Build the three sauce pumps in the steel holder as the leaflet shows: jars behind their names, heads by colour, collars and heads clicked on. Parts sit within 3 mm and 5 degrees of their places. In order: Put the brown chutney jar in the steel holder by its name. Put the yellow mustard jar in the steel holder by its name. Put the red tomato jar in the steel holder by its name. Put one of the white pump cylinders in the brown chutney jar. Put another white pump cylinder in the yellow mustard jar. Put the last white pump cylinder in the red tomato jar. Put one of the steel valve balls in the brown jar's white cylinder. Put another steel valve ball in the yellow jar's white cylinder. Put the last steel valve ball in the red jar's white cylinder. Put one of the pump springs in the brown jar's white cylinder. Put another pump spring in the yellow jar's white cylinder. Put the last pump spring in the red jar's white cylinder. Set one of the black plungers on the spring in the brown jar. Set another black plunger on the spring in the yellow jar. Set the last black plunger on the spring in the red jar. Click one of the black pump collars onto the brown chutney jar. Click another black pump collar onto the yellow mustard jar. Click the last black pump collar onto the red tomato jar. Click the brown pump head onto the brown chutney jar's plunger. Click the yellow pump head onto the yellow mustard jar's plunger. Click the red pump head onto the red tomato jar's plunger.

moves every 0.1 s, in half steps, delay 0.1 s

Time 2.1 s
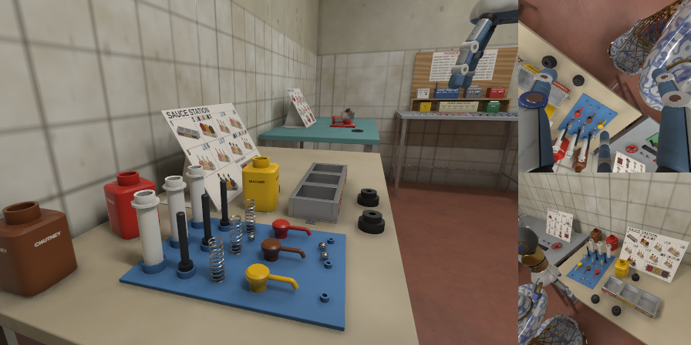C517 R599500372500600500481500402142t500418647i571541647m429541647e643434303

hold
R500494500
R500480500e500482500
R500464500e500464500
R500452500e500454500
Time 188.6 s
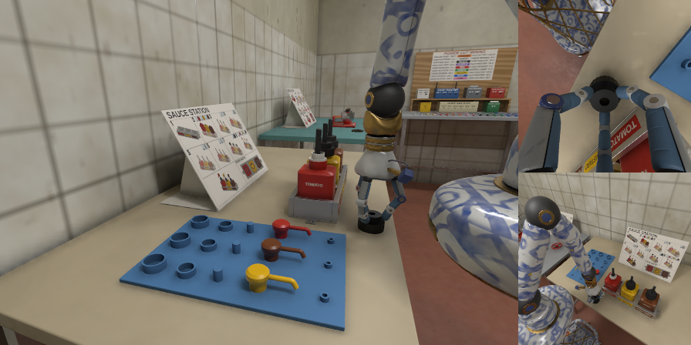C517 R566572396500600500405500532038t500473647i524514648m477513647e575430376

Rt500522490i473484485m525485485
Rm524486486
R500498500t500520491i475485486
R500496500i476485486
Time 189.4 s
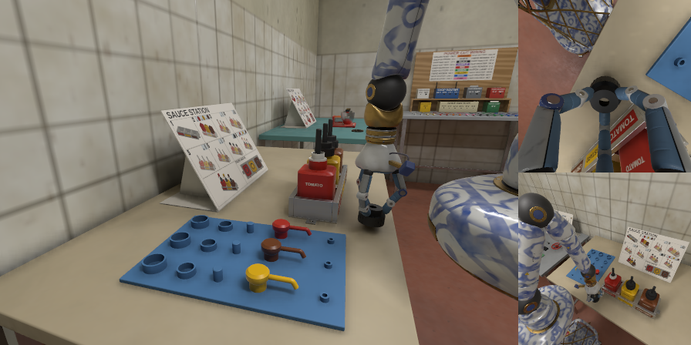C517 R566566396500600500405500532035t500474646i522513646m479512646e577427372

R495398503498500501500t500524488i472482482m528484483e572454424
R494392505t500526486i469480479m530482480
R492392511t500527486i468480478m531481479
R490390516
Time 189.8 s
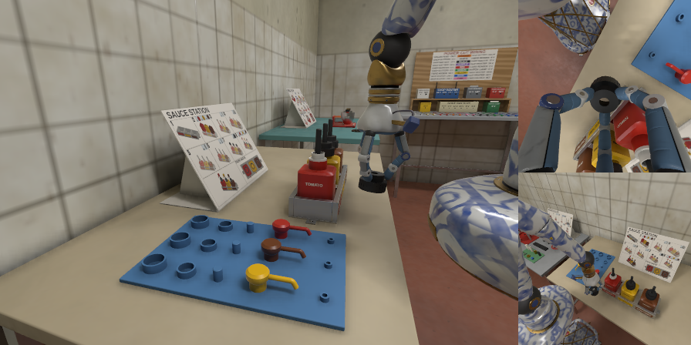C517 R565545397499600500405499532034t500475646i522513646m479513646e592418357

R484388523
R477388531
R463394544501500497500
R450404557
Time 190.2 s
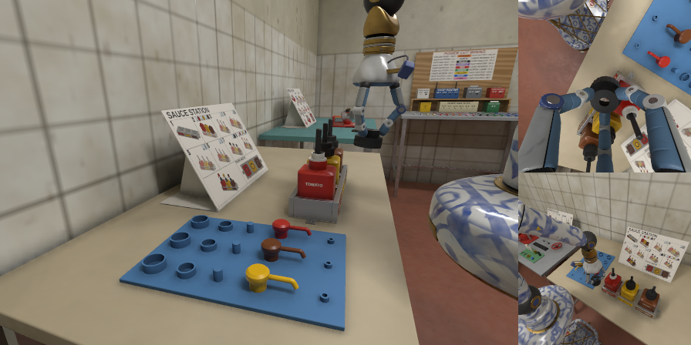C517 R561521402499600500405499532034t500475646i522513646m479512646e610415354

R435424573
R421448586
R419474590
R424496583502500499500
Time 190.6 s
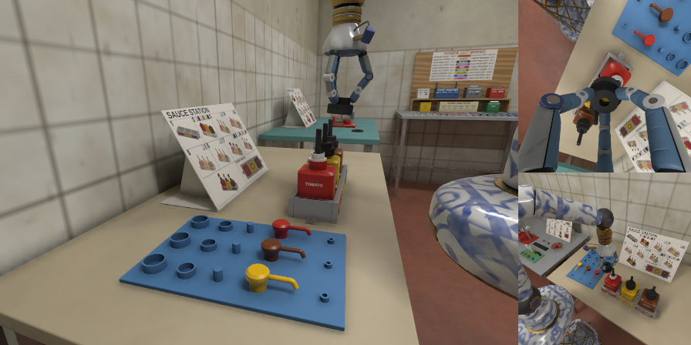C517 R547507418500600500405500532034t500475646i522513646m479512646e597417355

R443516562
R468532535
R489532514i468479477
R497518504
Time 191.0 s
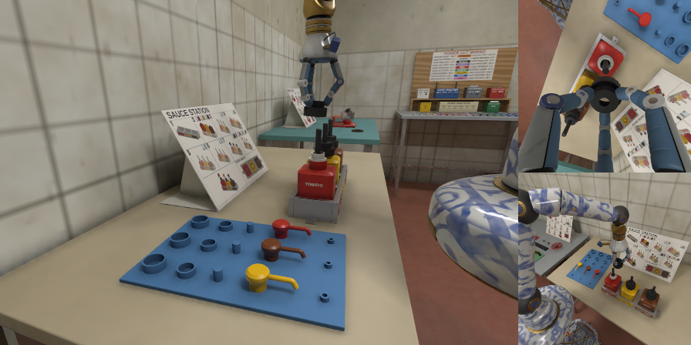C517 R537511428501600500405501532034t500475646i522513646m479512646e579424362

Rt500524488i471480481m528483482
Rt500519492i477483487m522486488
hold
hold
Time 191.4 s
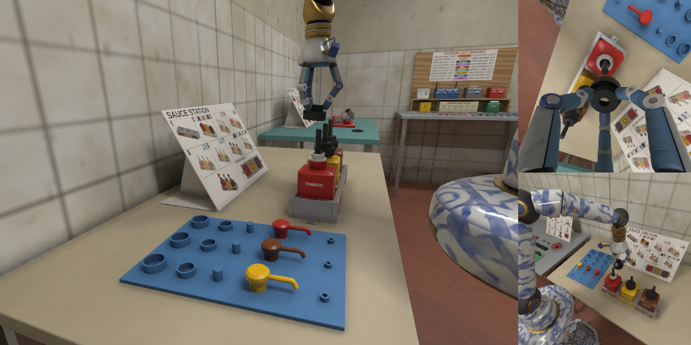C517 R537512429500600500405500532034t500475646i522513646m479512646e578424363

R502508486500500496500t500520491
R505520469500500491500
R505536464499500489500
R503546470500500491500
